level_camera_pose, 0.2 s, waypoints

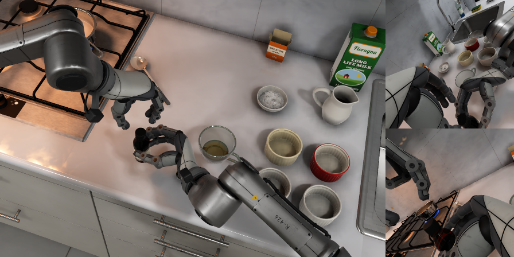R -59 861 539, -90 31 29, 31 0 95, 31, tips 15 27 134, 25 73 135, 6 74 135, -11 72 131. L -67 762 537, 0 100 0, -88 0 -47, 39, tips 14 -23 134, 25 -78 135, 7 -78 135, -10 -44 71. Camera 1867, 5 82 56, 100 -6 0
R485715385410531529531500595031t500500500i500500500m500500500r500500500 L483690384500600500412500453039t500500500i500500500m500500500r500500500

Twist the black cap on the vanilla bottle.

R485715385410531529531500595016t501533489i498482494m499490497r500496499 L483694385500600500412500453031t501492499i500503500m500504499r500500499
